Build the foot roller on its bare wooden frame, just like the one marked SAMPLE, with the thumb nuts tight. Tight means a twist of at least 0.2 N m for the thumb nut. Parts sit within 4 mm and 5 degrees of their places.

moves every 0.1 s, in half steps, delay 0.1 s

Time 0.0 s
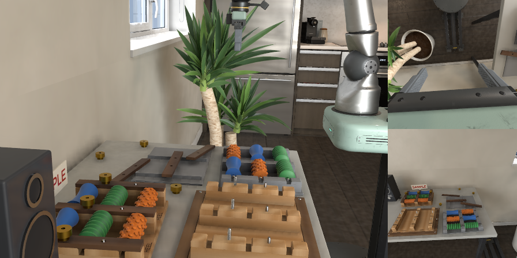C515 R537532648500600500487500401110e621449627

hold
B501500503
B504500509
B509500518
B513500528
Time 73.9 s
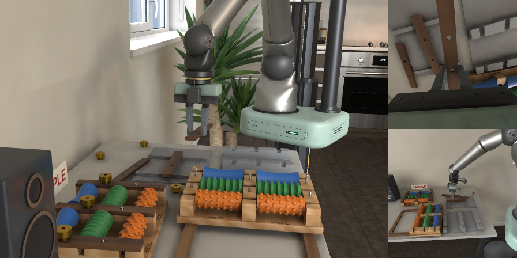C515 R499577515500600495596499474025e550467574

R493502385502492501500
R493502385502492501500
R493500385503490499500
R493500387503492499500
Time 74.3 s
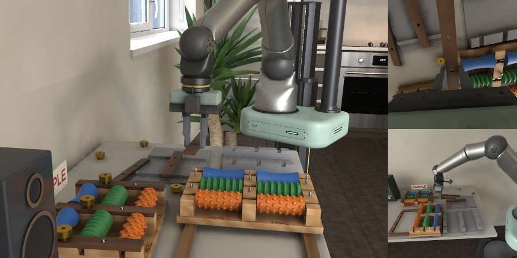C515 R498577489500600498598499480025e546482558

R495502404502494501500
R495504421502494501500
R495510438500494500500
R497526463
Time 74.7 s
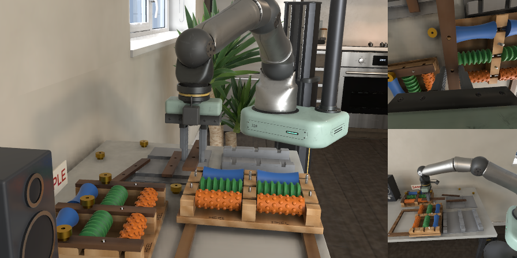C515 R497577466501600501599500486025e538511544

R500530483
R500516494
hold
hold
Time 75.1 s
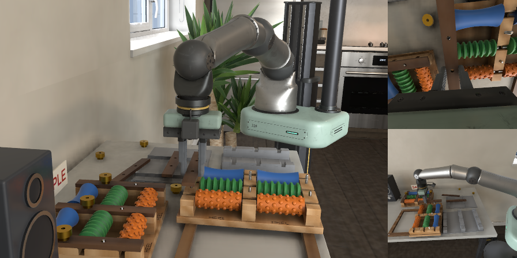C515 R497582463501600501599499487025e537516543

hold
hold
R499504497
R499510497
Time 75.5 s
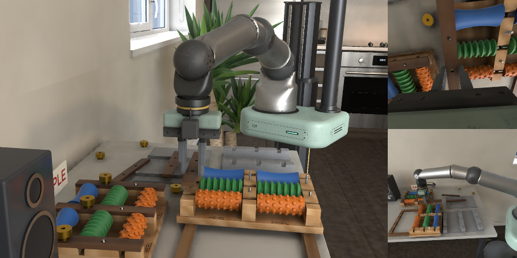C515 R497582462501600501599499487025e537516543

R499512497
R500510500
R500512500
R500510500
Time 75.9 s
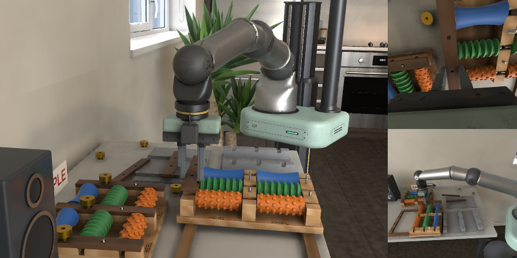C515 R497585462501600501599499487025e536518542

R500510500
R500510500
R500512500
R500510500
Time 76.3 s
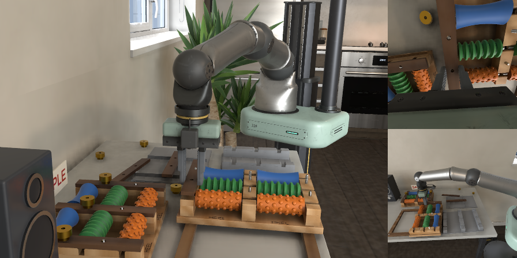C515 R497587462501600501599499487025e536518542

R500510500
R500508500
hold
hold
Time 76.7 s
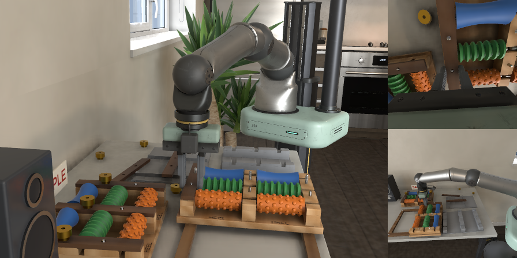C515 R497589462501600501599499487025e536519542

R500500500500500500511
hold
R500498500
R500478500
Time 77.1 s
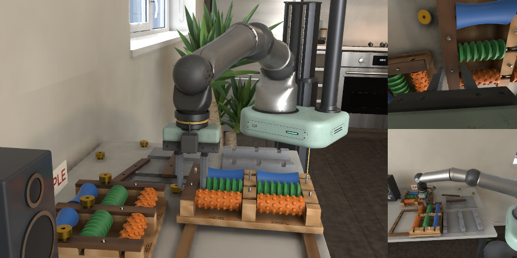C515 R497589462501600501599499487036e536519542

R499452502
R497446525
R493460555e528400527
R489468577499500502503e531388537
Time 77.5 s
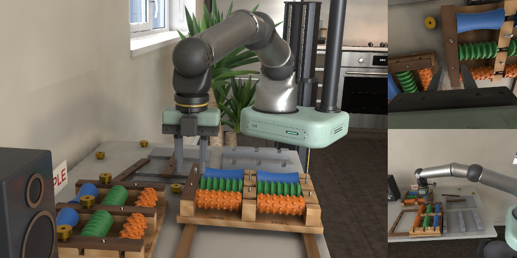C515 R496580466501600501599499487036e537512544

R485482599
R484494618
R484500626
R482500625502498501503
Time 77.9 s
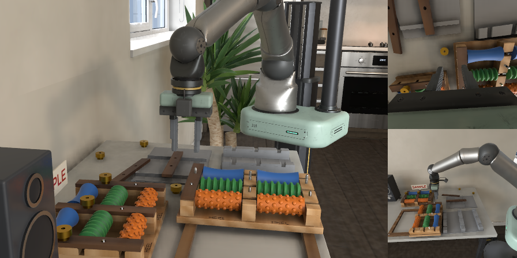C515 R493577489500600500599500487039e543487555

R482500625
R484502626501500503500
R484502626
R484510620
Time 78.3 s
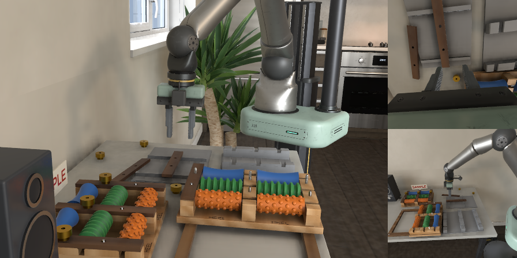C515 R489577517498600500599502487042e544471570

R486538595
R491562565500498500503
R495564532e482518485
R499550508
